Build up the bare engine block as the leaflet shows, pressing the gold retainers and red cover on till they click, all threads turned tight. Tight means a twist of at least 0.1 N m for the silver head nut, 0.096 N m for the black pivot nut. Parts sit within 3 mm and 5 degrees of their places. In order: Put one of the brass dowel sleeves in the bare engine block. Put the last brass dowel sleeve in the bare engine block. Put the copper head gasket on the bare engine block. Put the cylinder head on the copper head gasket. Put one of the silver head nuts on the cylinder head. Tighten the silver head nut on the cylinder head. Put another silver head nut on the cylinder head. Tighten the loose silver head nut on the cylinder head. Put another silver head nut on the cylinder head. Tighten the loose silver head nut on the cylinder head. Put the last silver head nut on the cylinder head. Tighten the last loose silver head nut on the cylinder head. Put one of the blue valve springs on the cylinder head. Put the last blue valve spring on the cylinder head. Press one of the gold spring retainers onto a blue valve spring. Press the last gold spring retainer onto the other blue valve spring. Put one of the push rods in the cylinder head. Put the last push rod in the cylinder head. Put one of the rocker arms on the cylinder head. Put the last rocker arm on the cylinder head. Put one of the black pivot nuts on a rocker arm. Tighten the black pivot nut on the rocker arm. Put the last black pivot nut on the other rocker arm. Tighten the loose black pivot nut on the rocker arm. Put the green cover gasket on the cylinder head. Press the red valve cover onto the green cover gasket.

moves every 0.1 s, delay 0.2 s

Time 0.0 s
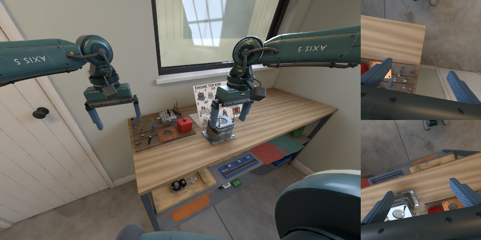C535 R541563333499600500406499467110e605503293 L450562331500600500406500466110e404513272 E481535

hold
R500502500 L500502500
R500509500e500509500 L500509500e500509500
R500517500e500518500 L500517500e500518500
R500523500e500522500 L500523500e500523500
R500526500e500522501 L500526501e499523500
R500525500e500522501 L500526500e499523500
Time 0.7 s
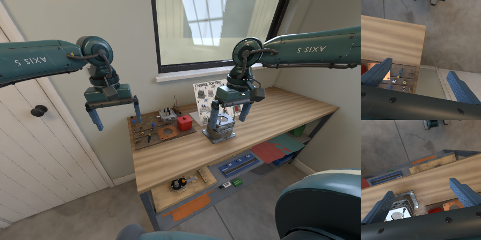C535 R541564333499600499406499467110e605503293 L450562331500600500406500466110e404513272 E481535

R500522500e500521500 L500522500e500521500
R500519500e500520500 L500519500e500520500
R500518500e500520500 L500518500e500519500
R500518500e500520500 L500518500e500519500
R500514500e500518499 L500514500e501517499
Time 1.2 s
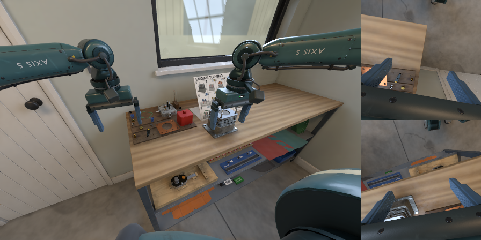C535 R541565334499600500406499467110e605503293 L450564331500600500406500466110e404514272 E481535

R500507500e500511499 Le501510499
hold
L500500500
hold
hold
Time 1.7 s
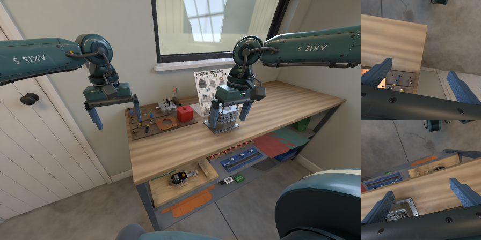C535 R541563334499600500406499467110e605503293 L450562331500600500406500466110e404513272 E481535

R500494501501503505500
R500487503503506510500
R502478504505509516500
R504472505507512522500
R506471506507515528500
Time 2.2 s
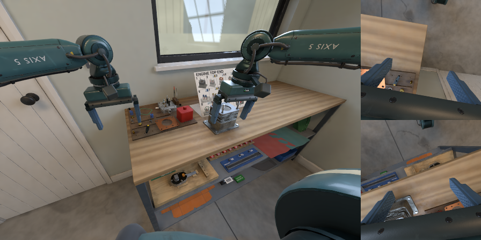C535 R542556335481598506404483477110e611508289 L450562331500600500406500466110e404513272 E481535

R508472507507517532500
R509473508507518534500
R510473508506518534500
R511473508506518534500
R514473508506518535500e489576493
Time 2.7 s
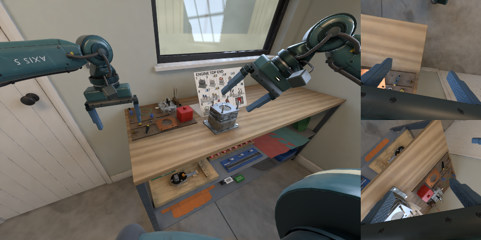C535 R546541338437572529424435498110e625546281 L450562331500600500406500466110e404513272 E481535

R518473507506517535500e483568491
R521473506505517535500
R523473505506517536500
R526474504506516536500
R529474503506515536500
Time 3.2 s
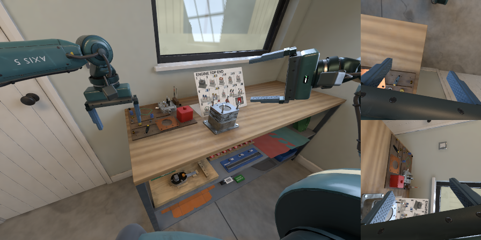C535 R557526342421517559483402505110e614583277 L450562331500600500406500466110e404513272 E481535

R531475501506514536500
R534476499507514537500
R536478498508513536500
R538480496509511536500
R541481494510510537500
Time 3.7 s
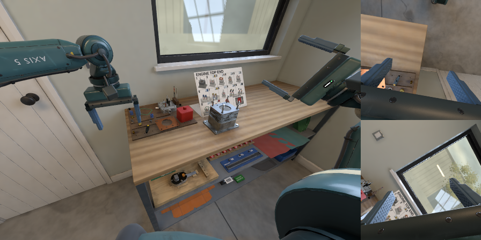C535 R575512342448460576550414489110e596604273 L450562331500600500406500466110e404513272 E481535

R543483493512509537500
R544486491513508537500
R544489490514507536500
R545491488515507535500
R544494486517507535500
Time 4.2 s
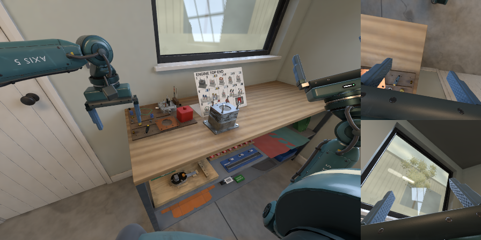C535 R599504337502425566589471465110e570612282 L450562331500600500406500466110e404513272 E481535

R542498484518508535500
R538501483518509534500
R536503481519509534500
R535506479520510533500
R532508479520511532500
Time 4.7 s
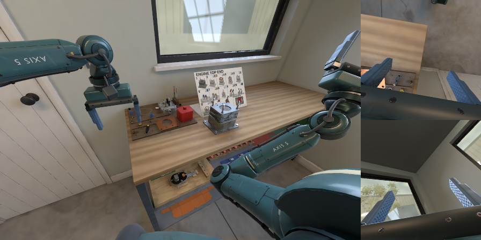C535 R622504328560428535578543454110e532592307 L450562331500600500406500466110e404513272 E481535

R529510480521513531500e459415521
R525511480521514530500e471418513
R521514481521514531500e487434508
R517517484521514531500e501453507
R510519490520513531500e507464507
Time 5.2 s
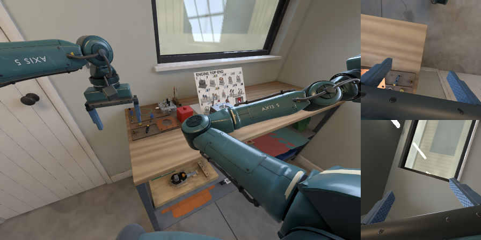C535 R637511317595471494526592471110e513552317 L450562331500600500406500466110e404513272 E481535

R503521495521512533500e509460505
R497522501520510533500e509455502
R493521505520509533500
R491521508519510533500
R489520509518511534500
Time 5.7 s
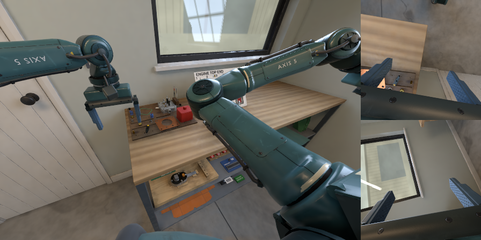C535 R638522316590537475464593509110e519529319 L450562331500600500406500466110e404513272 E481535

R486517509517511534500
R483515510517512534500e534455493
R481513511515513535500e539458491
R481511511513512535500e542465490
R482508509511511532500e539469487
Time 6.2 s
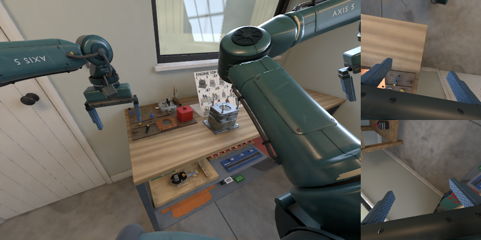C535 R628531323536592481422540548110e536505317 L450562331500600500406500466110e404513272 E481535

R484506508509510527500e534475487
R487503506506507520500e526485491
R491501504503504514500e518492494
R496500502501502507500
hold
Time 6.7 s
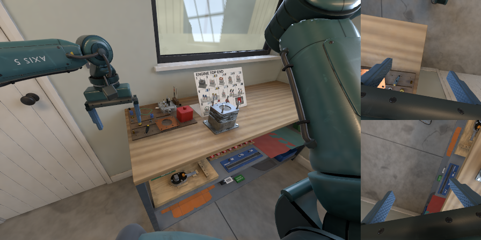C535 R621533326496599490421502561110e552494312 L450562331500600500406500466110e404513272 E481535

hold
hold
B500499504
B500497511
B500494520
B500492528
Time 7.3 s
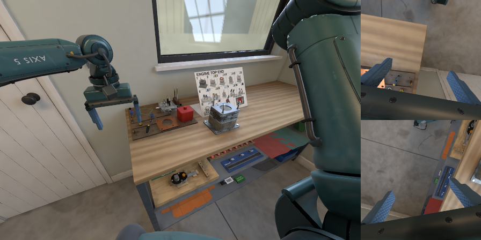C535 R621533326494599491421501562110e553494311 L450562331500600500406500466110e404513273 E481535

B500490535
B500488542
B500486549
B500484555
B500482561
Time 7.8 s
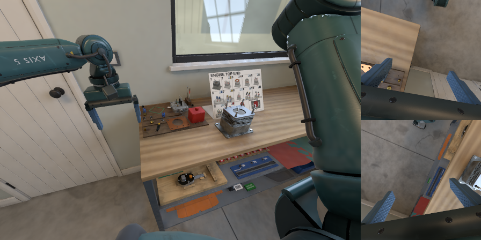C535 R621533326494599491421501562110e553494311 L450562331500600500406500466110e404513272 E481535

B500481566
B500480572
B500479575
B500478577
R500500500 B501477579
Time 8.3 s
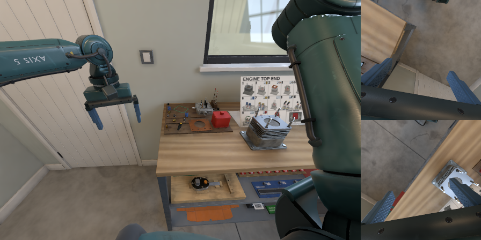C535 R621533326494599491421501562110e553494311 L450562331500600500406500466110e404513272 E481535

B501476581
B501476582
B501477581
B501477581
B500478579
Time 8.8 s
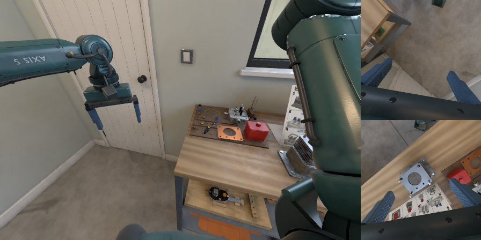C535 R621533326494599491421501562110e553494311 L450562331500600500406500466110e404513272 E481535

B500479575
B500479572
B500480569
B500482563
B501483558
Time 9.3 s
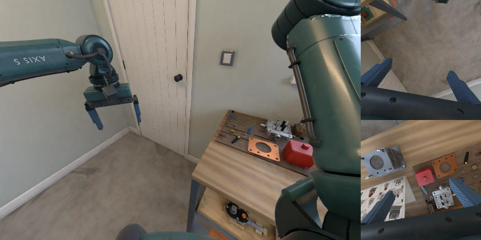C535 R621533326494599490421501562110e553494311 L450562331500600500406500466110e404513272 E481535

B500485553
B500487546
B500489538
B500491531
B500493523
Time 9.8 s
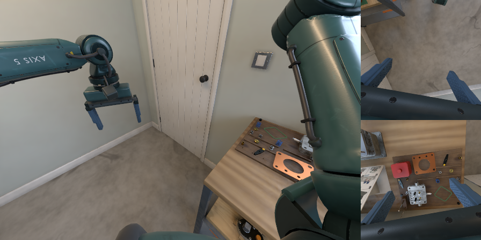C535 R621533326494599491421501562110e553494311 L450562331500600500406500466110e404513272 E481535

B500496516
B500498508
hold
hold
hold
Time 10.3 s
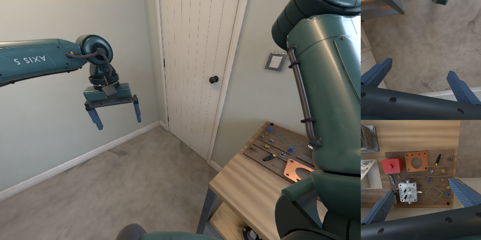C535 R621533326494599491421501562110e553494311 L450562331500600500406500466110e404513272 E481535

E489501
E465503
E432506
E399508
E375510
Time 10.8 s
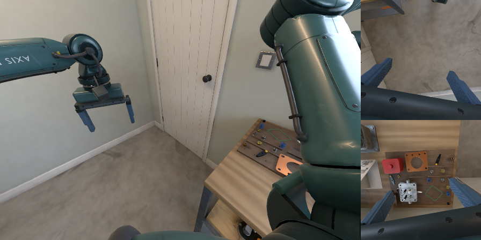C536 R601532346496599490411501547110e537493319 L432561320500600500414500450110e398513254 E470536

E363511
E365511
E381510
E410508
E445505
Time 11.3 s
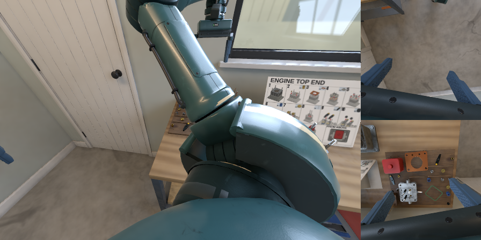C539 R510531383503599489401501484110e475492323 L390560261500600500461500408110e402512188 E434539

hold
hold
hold
hold
hold
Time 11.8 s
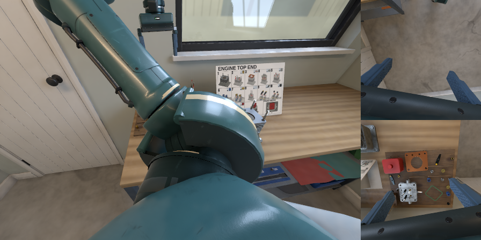C540 R480531382505599490406501466110e457492317 L386560239500600500479500402110e412511170 E423540

hold
R504508502
R509518504
R513528507500501500500
R517535509500502500460
R519540510499501500460e501510514
R521543510499501500460
